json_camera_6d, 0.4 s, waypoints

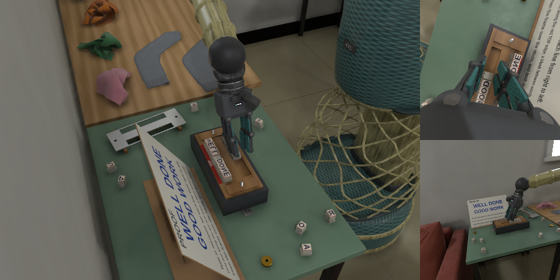R 75 14 1001, 15 91 38, -92 27 -28, 26. Camera 822, -2 -71 -70
{"arm": {"position": [0.075, 0.014, 1.001], "rotation": [0.362, 0.309, -0.879, -0.919, 0.275, -0.282], "gripper": 0.026}}

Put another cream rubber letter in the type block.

{"arm": {"position": [0.095, -0.034, 1.023], "rotation": [0.765, 0.212, -0.609, -0.613, 0.528, -0.587], "gripper": 0.026}}
